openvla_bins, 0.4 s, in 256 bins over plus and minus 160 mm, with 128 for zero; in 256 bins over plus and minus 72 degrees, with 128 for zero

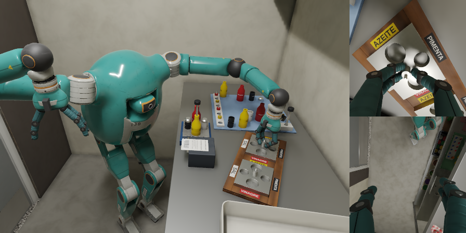R -351 49 722, 0 85 52, 98 -11 18, 126, tips 0 -75 146, 12 74 147, -12 74 147. L 404 119 1054, -3 83 56, 42 52 -74, 13, tips 0 15 145, 12 -13 146, -12 -16 147. Base. Camera 707, 0 -85 -53

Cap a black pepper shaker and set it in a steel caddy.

128 128 128 128 128 128 255 128 128 128 128 128 128 128 128 128 128 126 127 128 128 128 45 128 130 128 128 124 128 128 126 128 128 128 128
